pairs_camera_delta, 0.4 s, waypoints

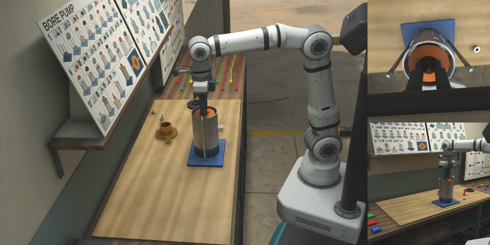R 70 -45 1375, 9 86 51, 16 -52 84, 18. Base. Camera 871, -9 -85 -51

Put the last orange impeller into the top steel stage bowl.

position x=+0 y=+21 z=+12 rotation rx=+0.1 ry=+0.7 rz=-1.1 grip=-18 | base forward=+0 left=+0 turn_left=+0.0
